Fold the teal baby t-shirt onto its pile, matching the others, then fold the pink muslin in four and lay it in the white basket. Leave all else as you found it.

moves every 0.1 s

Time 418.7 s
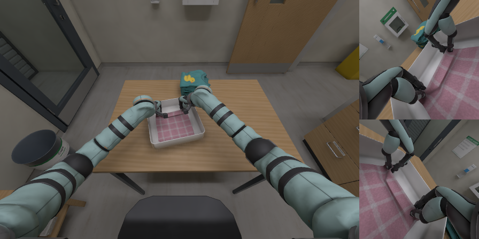C553 R504638371494600503446494584000t516533604i518546607m505543604e563599291 L473638363504600506492507401000t510464603i518457606m502453604e420606282 E500548

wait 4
Ri496471485 L500499499
Rt500526486i497477489m499495497 Lt506475487i497519490m502506497
Rt498508496i499493496m498504500 Lt504493496i499503497m502498499
Rt497492500i499509499m499512501 Lt503510501i499490500m501492501
Rt496488501i499511499m499512501 Lt502514501i499487499m500491501
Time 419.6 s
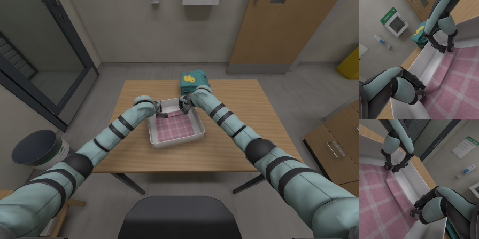C553 R504638371494600504446494584001t516533604i519547607m504546604e563600291 L473638363504600506492507401000t510464603i519455606m503451604e420606282 E500548

Rt497487501i499511499m499510501 Lt502516502i499487499m500492501
Rt498492500i500506499m500504500 Lt501510501i500493500m500496501
Rt500498500i500501500m500501500 Lt500503500i500498500m500499500
Lm500501500
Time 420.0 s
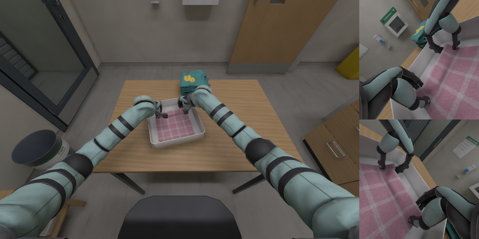C553 R504638371494600504446494584024t513521604i518558605m504557605e563600291 L473638363504600506492507401024t513479604i518442605m503442605e420606281 E500548

Lt500499500
L500497499i500501500
R500497499
hold
